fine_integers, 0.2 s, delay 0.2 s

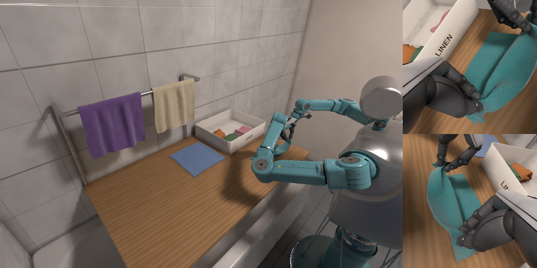R 504 -87 95, -30 3 -95, 68 71 -20, 2, tips 15 34 126, 22 51 126, 4 51 126. L 504 78 95, -29 -1 -96, -91 31 28, 2, tips 15 -34 126, 21 -51 126, 4 -51 126. Base. Camera 24 974 762, 67 -53 -51, -63 -78 -1
50442,-8653,9475,-10922,-26229,1306,225,1501,3377,12572,2172,5098,12587,394,5107,12642,50420,7790,9457,16916,-23383,-2469,231,1524,-3393,12572,2141,-5133,12590,428,-5114,12584,0,0,0

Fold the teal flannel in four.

54041,-9177,8441,-10582,-25192,1943,0,1579,4865,12147,2045,4358,12316,484,4507,12367,54077,7419,8408,16379,-22438,-3340,0,1618,-4975,12085,2036,-4403,12284,476,-4594,12406,3,1,0
